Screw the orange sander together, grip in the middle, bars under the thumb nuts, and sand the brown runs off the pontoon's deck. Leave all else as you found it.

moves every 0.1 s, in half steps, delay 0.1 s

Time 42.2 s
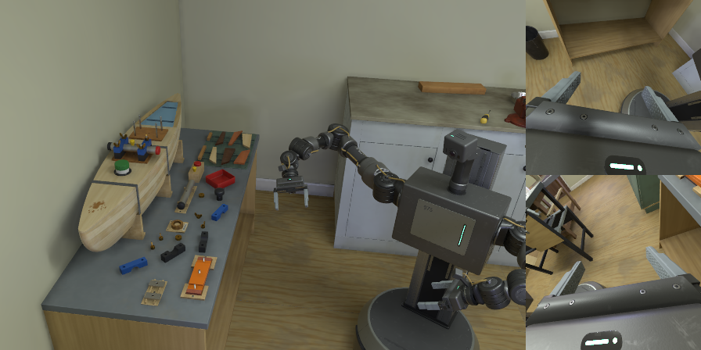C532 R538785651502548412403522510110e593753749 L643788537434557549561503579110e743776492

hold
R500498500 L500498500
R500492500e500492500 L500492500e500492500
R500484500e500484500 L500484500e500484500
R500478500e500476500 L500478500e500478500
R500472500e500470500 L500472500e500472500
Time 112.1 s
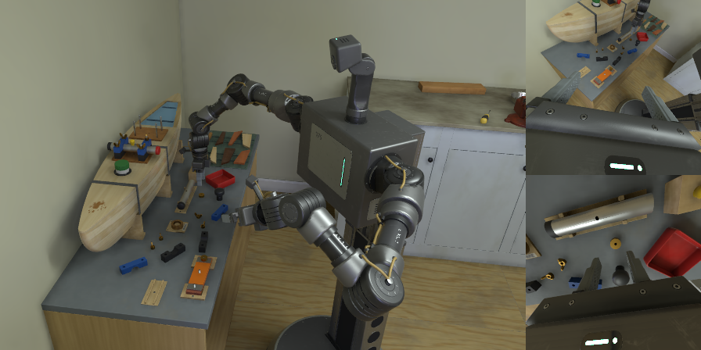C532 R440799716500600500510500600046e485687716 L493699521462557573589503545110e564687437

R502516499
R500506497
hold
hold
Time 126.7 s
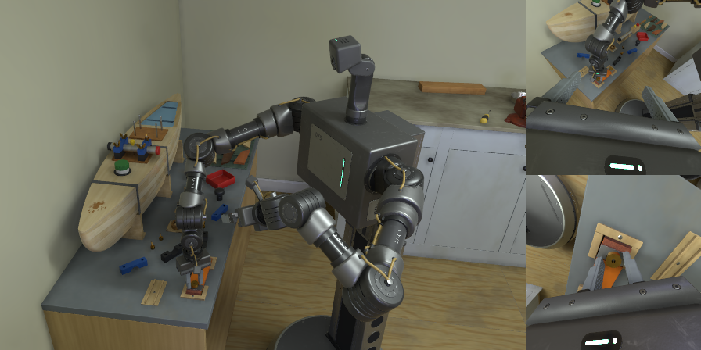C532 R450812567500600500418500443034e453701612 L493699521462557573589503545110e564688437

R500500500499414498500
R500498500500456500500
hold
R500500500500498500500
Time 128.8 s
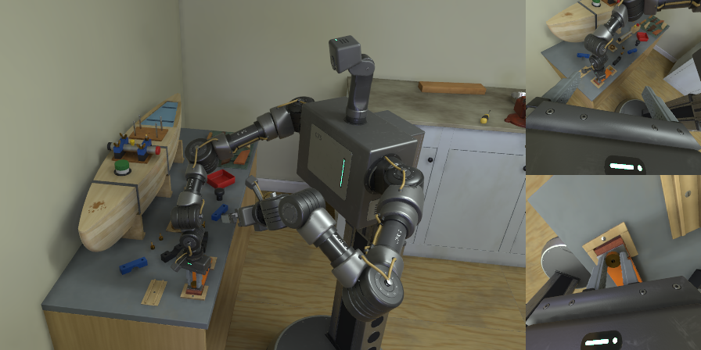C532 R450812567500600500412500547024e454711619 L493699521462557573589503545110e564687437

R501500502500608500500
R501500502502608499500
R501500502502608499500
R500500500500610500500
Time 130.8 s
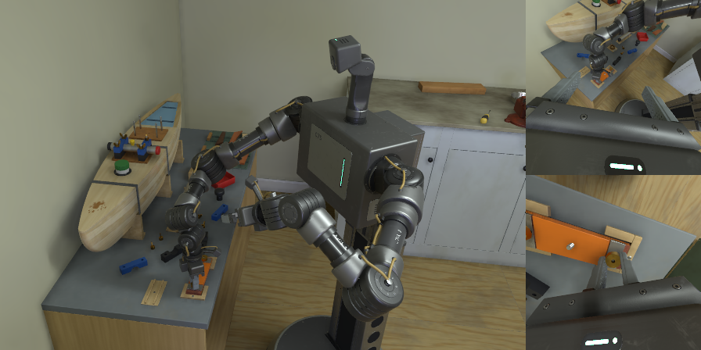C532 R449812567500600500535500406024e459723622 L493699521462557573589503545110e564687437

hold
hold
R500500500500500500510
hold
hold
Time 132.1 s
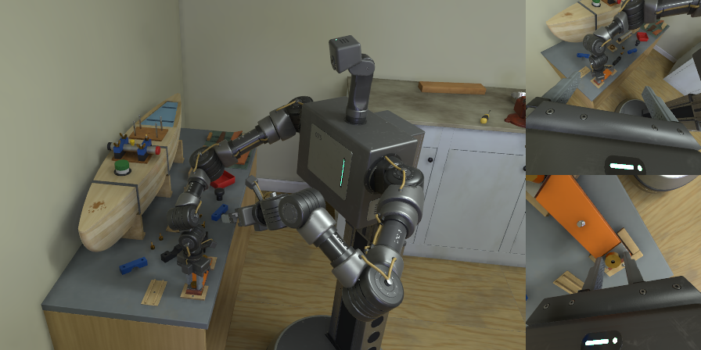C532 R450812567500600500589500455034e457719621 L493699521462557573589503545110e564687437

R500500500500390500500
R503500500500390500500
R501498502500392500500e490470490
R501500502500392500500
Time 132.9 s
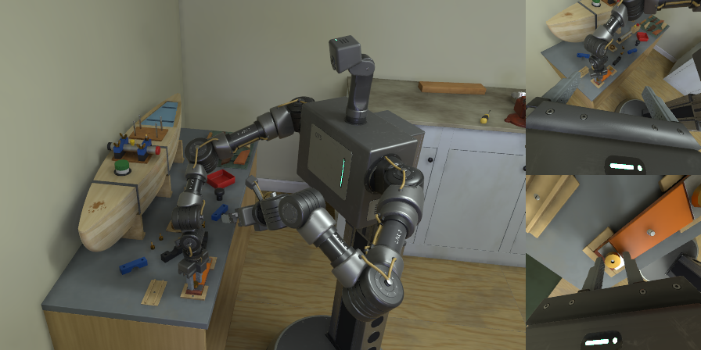C532 R450812567500600501546500589034e454708617 L493699521462557573589503545110e564687437

R498498501499392498500
R500500500498390501500
R500498500498390501500
R501500502500392500500e499492496
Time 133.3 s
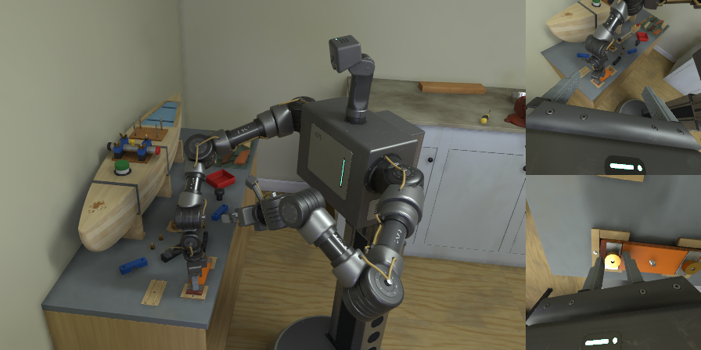C532 R450812567500600500469500595034e453702613 L493699521462557573589503545110e564687437

R498498501500392500500
R500502503500392500500e500502500
R497500500500390500500e501504504
R500500500500392500500e501506504
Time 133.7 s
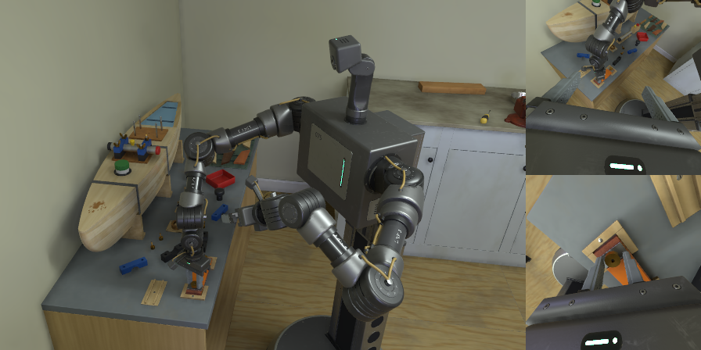C532 R450812567500600500411500545034e453700612 L493699521462557573589503545110e564687437

R498500501500392500500e500498500
R500500500500390500500e500498500
R499500498500390500500e500498500
R500500500500390500500e500496500
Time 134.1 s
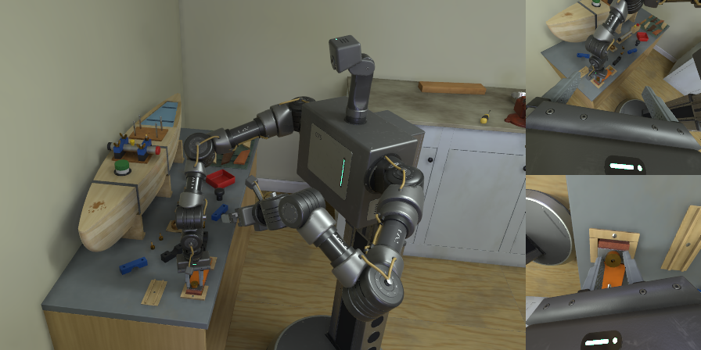C532 R450812567500600500405500469034e453701612 L493699521462557573589503545110e564687437

R500500500500390500500
R500498500500416500500
R499498498500458500500
hold
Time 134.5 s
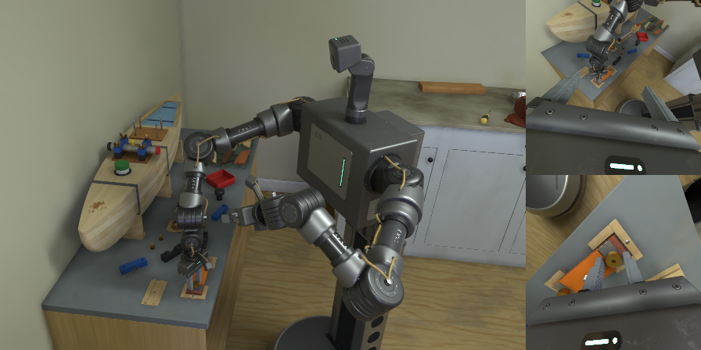C532 R450812567500600500449500414034e453699611 L493699521462557573589503545110e564687437

hold
R500500500499500498480
hold
R501500502500500500500
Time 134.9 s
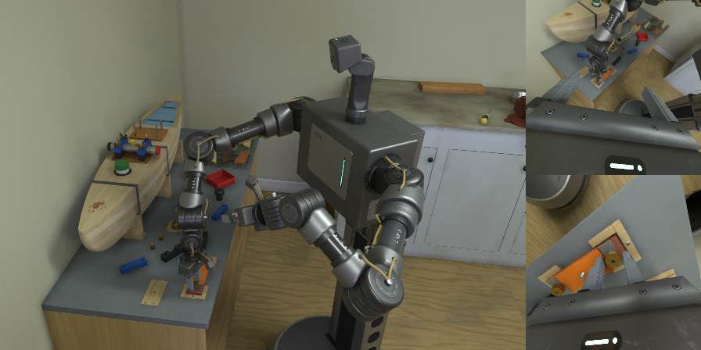C532 R449812567500600500454500411034e453698610 L493699521462557573589503545110e564687437

hold
hold
hold
R500500500500524500500
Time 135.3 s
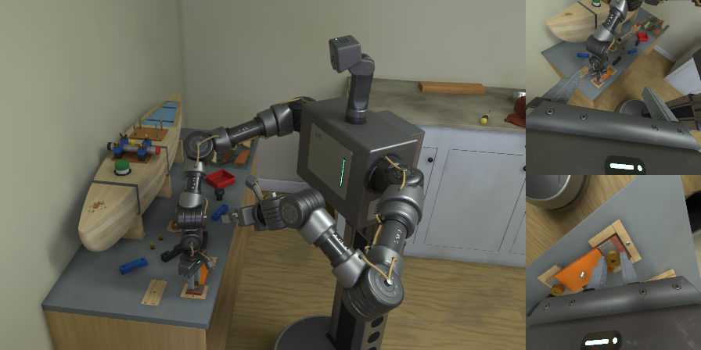C532 R449812567500600500454500411024e453698610 L493699521462557573589503545110e564687437

R501500502500566500500
R501500502500596500500
R501500502500608500500
R500500500500610500500
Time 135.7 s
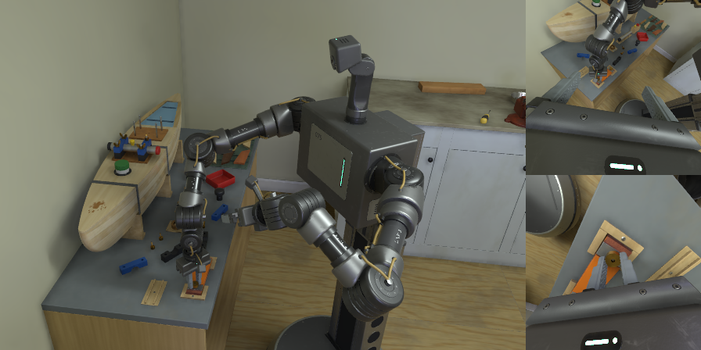C532 R450812567500600500418500443024e453701613 L493699521462557573589503545110e564687437

R500500500502608499500
R500500500500608500500
R503500500500608500500
R502500499500608500500
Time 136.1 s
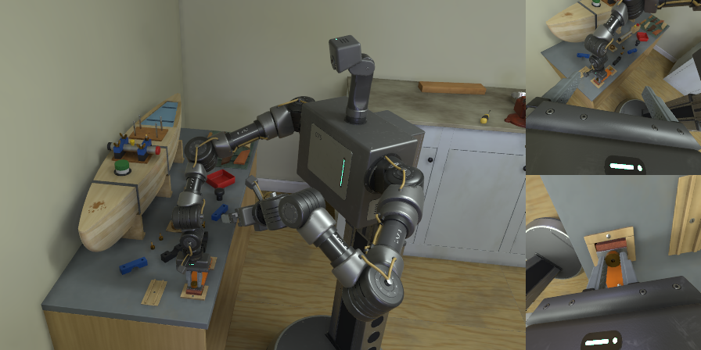C532 R450812567500600500402500518024e454707617 L493699521462557573589503545110e564687437

R502500499500610500500
R500500500500608500500
R500500500500610500500
R500500500500608500500
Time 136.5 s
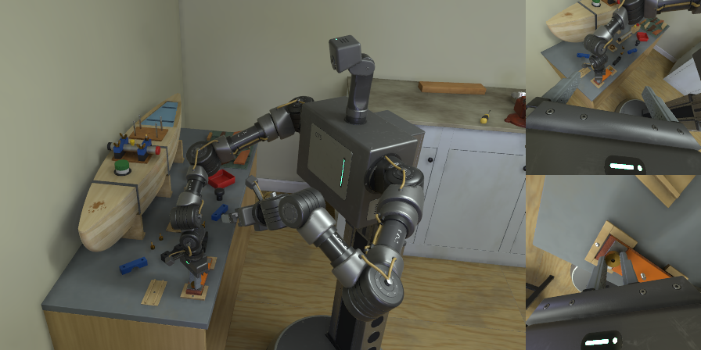C532 R450812567500600500444500583024e455713620 L493699521462557573589503545110e564687437

R500500500500608500500
R500500500500608500500
R500500500500610500500
R498500501500610500500e508516504
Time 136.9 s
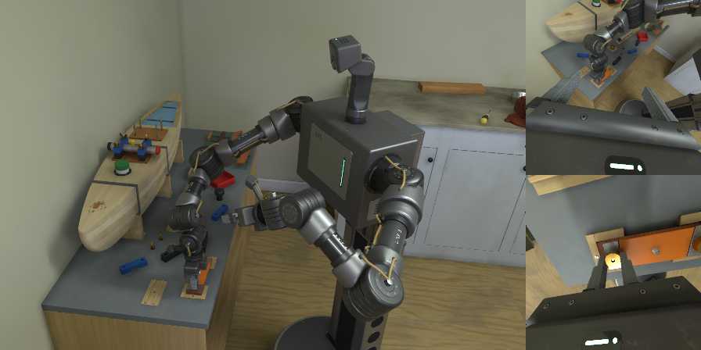C532 R450812567500600500518500598024e458719622 L493699521462557573589503545110e564687437

R498500501500610500500e501504502
R498500501500608500500
R498500501500608500500e500502500
R500500503500608500500e499496498
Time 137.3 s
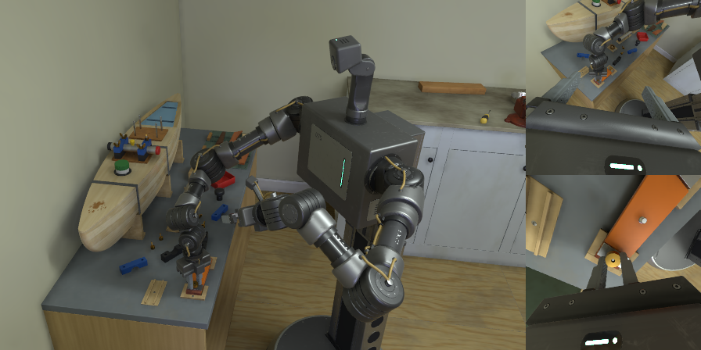C532 R450812566500600500583500556024e459721622 L493699521462557573589503545110e564688437

R500500503500608500500e498496501
R500500503500610500500e498498501
R500500503500608500500
R500500503500610500500e500500500
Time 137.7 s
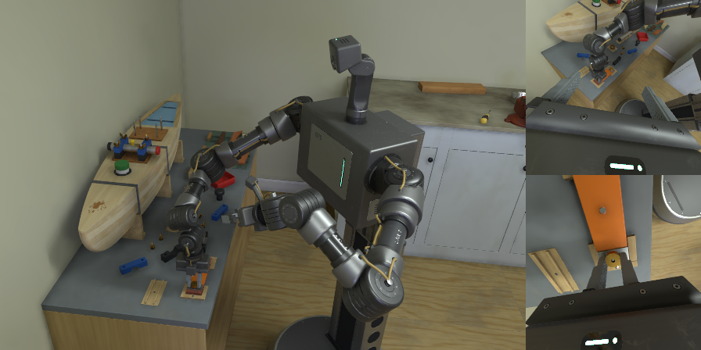C532 R450812566500600500598500481024e459721622 L493699521462557573589503545110e564687437

R500500503500608500500e499498498
R500500503500608500500e497496500
R502500503500610500500
R501500502500584500500
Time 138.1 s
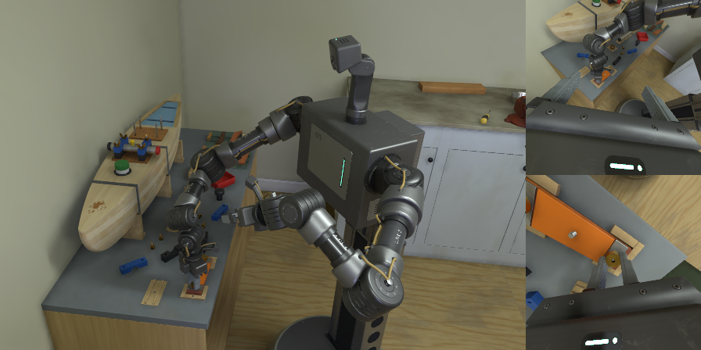C532 R449812566500600500556500417024e459721622 L493699521462557573589503545110e564687437

R501500502500542500500
hold
hold
R501500502500500500510
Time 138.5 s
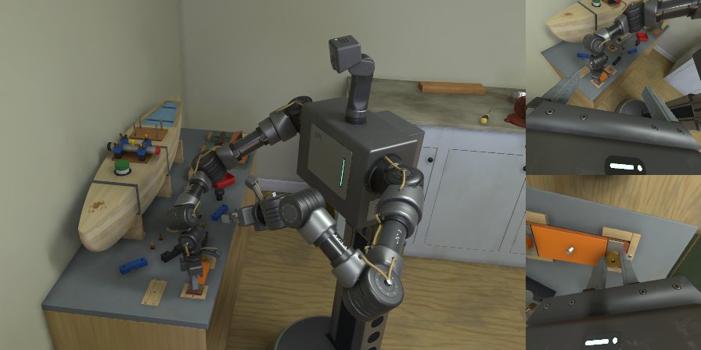C532 R450812567500600500530500405024e460723622 L493699521462557573589503545110e564687437

hold
hold
hold
R499500498500492500500
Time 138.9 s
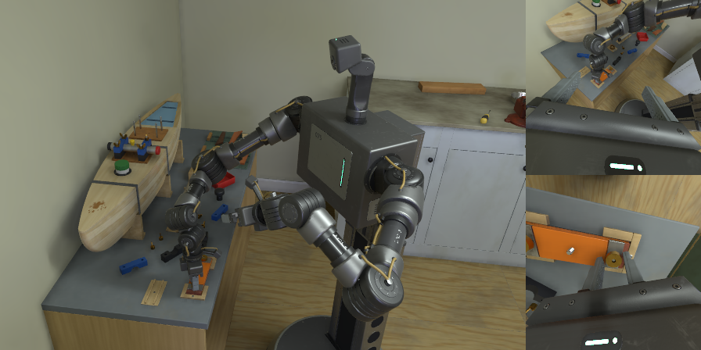C532 R450812567500600500530500405034e460723623 L493699521462557573589503545110e564687437

R500500497500456500500
R502498499500416500500e488476494
R503498500500394500500
R500498500500390500500
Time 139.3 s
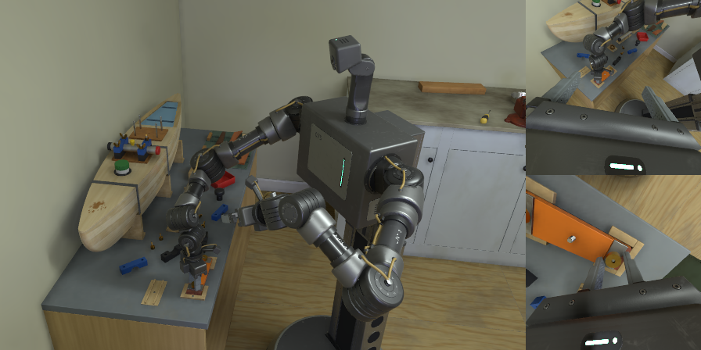C532 R450812567500600500565500424034e459721622 L493699521462557573589503545110e564687437

R502500499500392500500
R500500500500392500500
R500500500500390500500e490472490
R501500502500392500500
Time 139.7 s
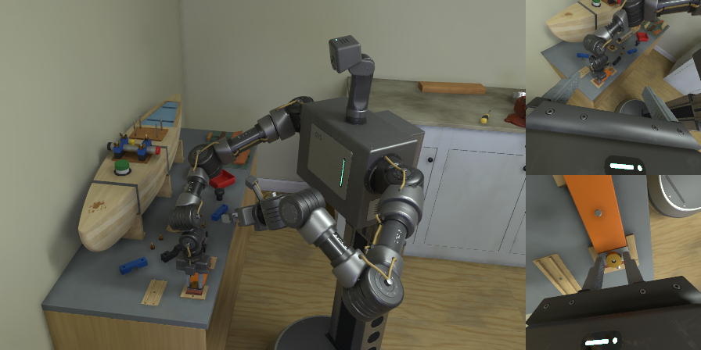C532 R450812567500600500600500492034e457716620 L493699521462557573589503545110e564687437

R503498500500392500500
R501498502500390500500
R500498500500392500500
R501500502500390500500e493468483
